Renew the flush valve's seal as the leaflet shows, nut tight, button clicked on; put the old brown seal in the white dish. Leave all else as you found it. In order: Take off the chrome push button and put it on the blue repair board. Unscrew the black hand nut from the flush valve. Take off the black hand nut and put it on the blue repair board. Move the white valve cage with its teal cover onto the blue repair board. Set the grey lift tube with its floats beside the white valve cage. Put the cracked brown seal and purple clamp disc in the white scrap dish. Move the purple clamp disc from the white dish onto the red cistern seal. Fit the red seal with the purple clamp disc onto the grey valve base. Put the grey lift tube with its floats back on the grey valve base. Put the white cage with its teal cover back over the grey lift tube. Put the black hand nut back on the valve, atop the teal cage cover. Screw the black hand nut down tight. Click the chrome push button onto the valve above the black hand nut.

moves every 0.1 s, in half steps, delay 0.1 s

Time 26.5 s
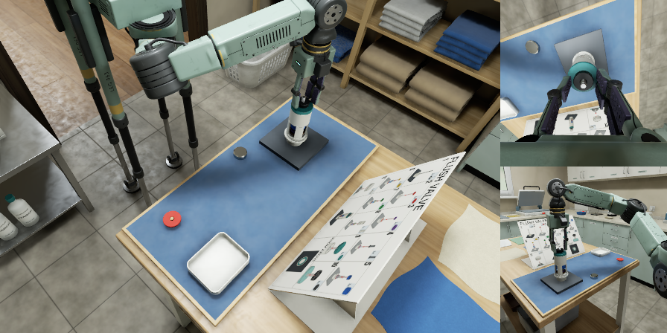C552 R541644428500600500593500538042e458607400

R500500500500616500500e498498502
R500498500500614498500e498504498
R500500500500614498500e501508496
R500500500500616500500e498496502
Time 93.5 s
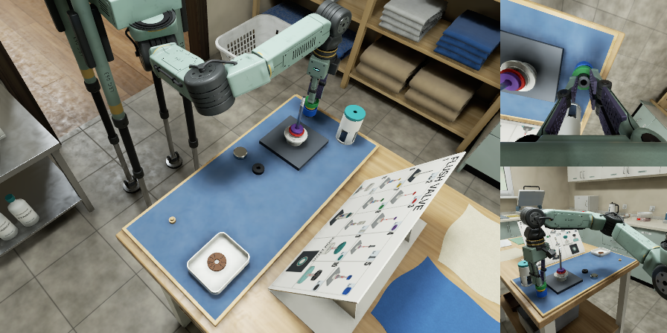C552 R554665459500600500542500591019e483620405

R487398471
R482398458
R478398447
R471404437
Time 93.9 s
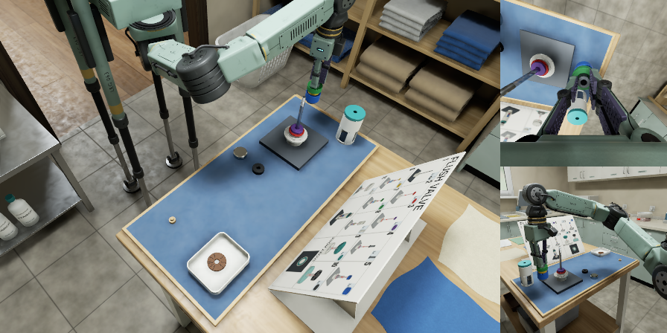C552 R551644452500600500542500591019e477611406

R470412433
R469418427
R466422424e455462502
R468442431e455462503
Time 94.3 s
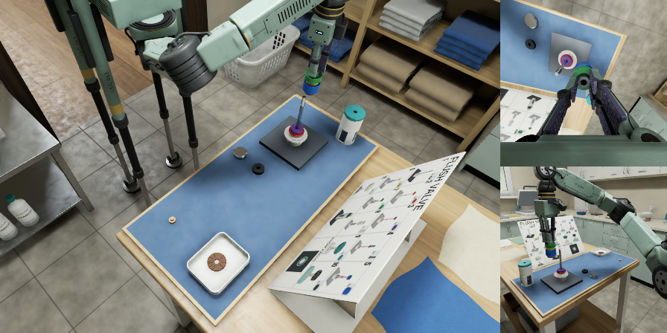C552 R545626437500600500542500591019e469604406

R477474451e465478499
R489498471e480496496
R496504487e491500496
hold
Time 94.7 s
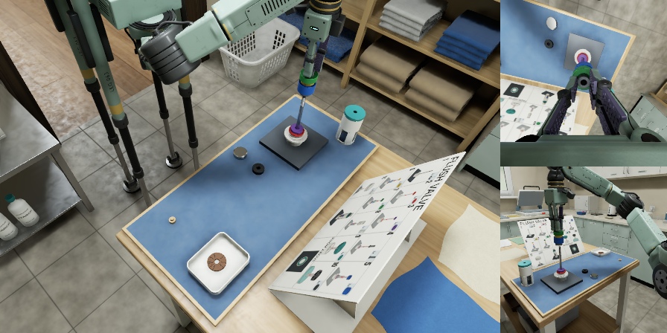C552 R541621428500600500542500591019e464602405

hold
hold
hold
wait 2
R500506500
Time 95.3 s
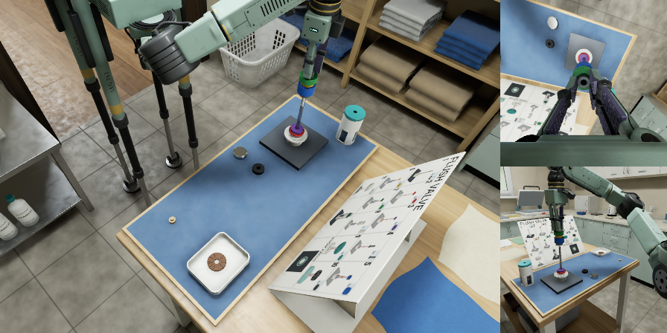C552 R541621428500600500543500591019e464602405

R498512500500498500500
R498518500
R500518500
R500512500
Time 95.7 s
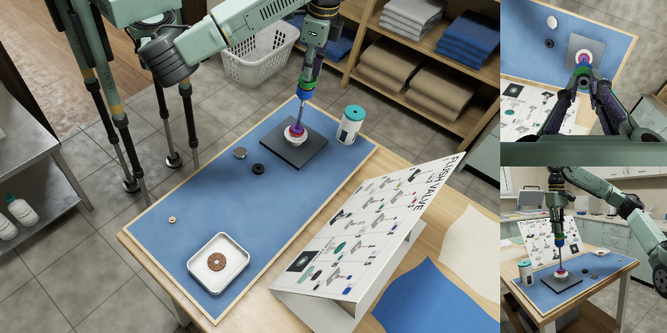C552 R540624428500600500542500591019e463603404

R500504500
hold
hold
R500532500
R500566500
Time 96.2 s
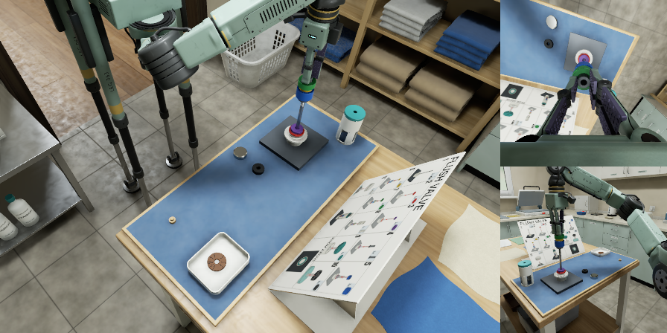C552 R540625428500600500542500591019e463605403

R500586498
R500586500
R500584500
R500574500
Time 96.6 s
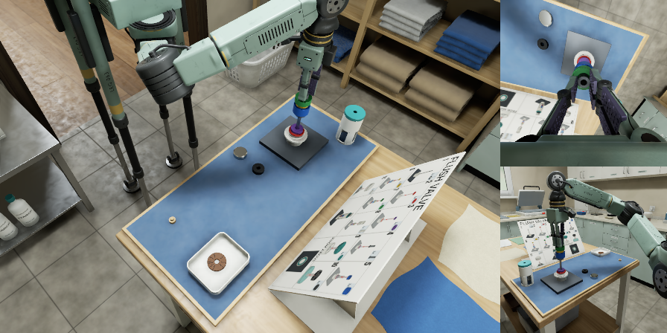C552 R540645428500600500542500591019e461613397

R500550500
R500526500
hold
R500502500
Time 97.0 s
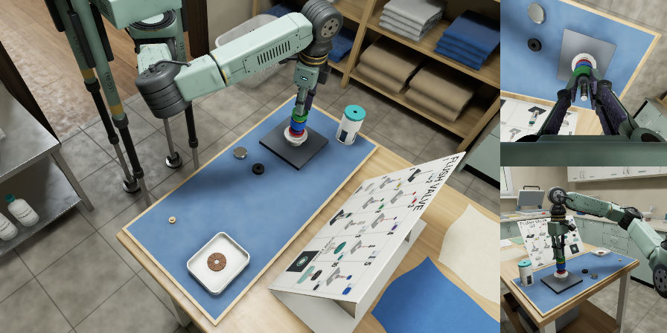C552 R540652428500600500542500591019e460617396

hold
hold
R500500500502500500540
R500500500502500500540
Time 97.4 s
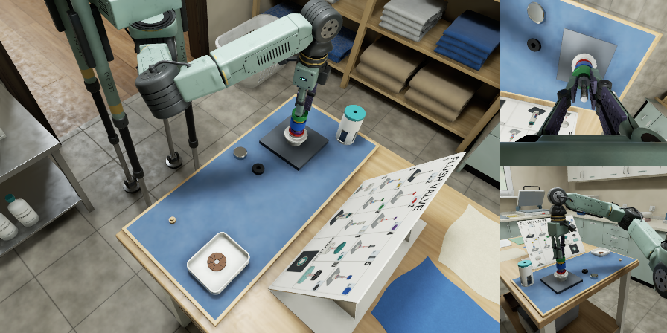C552 R540652428500600500542500591019e460617396

R500500500500500500540
R500500500500500500540
R500500500500500500540
R500500500500500500540
